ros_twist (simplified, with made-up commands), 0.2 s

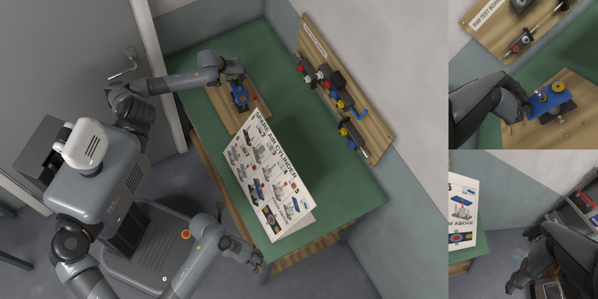R 504 0 296, 0 0 -100, 100 0 0, 96, tips 17 -13 122, 29 106 124, 6 107 125, -18 107 121. L 188 671 114, 0 2 -100, -68 -74 -2, 7, tips 17 -36 121, 25 -59 123, 6 -61 124, -13 -41 58. Camera 621 -265 1745, -20 35 -91, 91 41 -4

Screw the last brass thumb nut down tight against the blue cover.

right_twist: {linear: {x: 0.000, y: 0.000, z: 0.000}, angular: {x: 0.00, y: 0.00, z: 0.00}}
right_gripper: {position: 0.096}
right_thumb: {thumb_x: 0.000, thumb_y: 0.000, thumb_z: 0.000}
right_index: {index_x: 0.000, index_y: 0.000, index_z: 0.000}
right_middle: {middle_x: 0.000, middle_y: 0.000, middle_z: 0.000}
right_ring: {ring_x: 0.000, ring_y: 0.000, ring_z: 0.000}
left_twist: {linear: {x: -0.004, y: 0.000, z: -0.029}, angular: {x: 0.00, y: -0.03, z: -0.19}}
left_gripper: {position: 0.000}
left_thumb: {thumb_x: 0.000, thumb_y: 0.000, thumb_z: 0.000}
left_index: {index_x: 0.000, index_y: 0.000, index_z: 0.000}
left_middle: {middle_x: 0.000, middle_y: 0.000, middle_z: 0.000}
left_ring: {ring_x: 0.000, ring_y: -0.003, ring_z: -0.005}
